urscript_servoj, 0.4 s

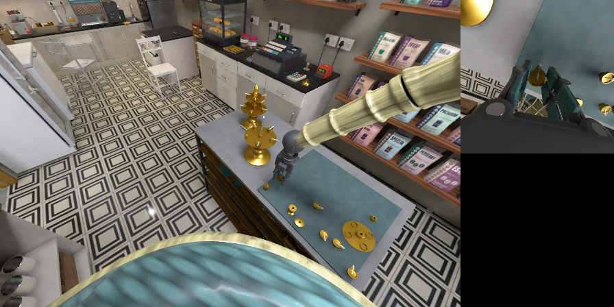R joints 120 9 33 111 112 35 93, 645 -9 964, 1 0 -100, -32 -95 -1, 30. Torso joints 795. Base. Camera 122 30 1642, 62 26 -74, 39 -92 0
servoj([2.0984, 0.1543, 0.5816, 1.9334, 1.9556, 0.6185, 1.6297])
rq_move(188)
set_torso([0.795])
set_base([0.000, 0.000, 0.0000])

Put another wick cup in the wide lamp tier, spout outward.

servoj([2.1051, 0.2037, 0.7605, 1.8526, 2.0247, 0.8381, 1.1113])
rq_move(199)
set_base([0.000, 0.000, -0.0003])
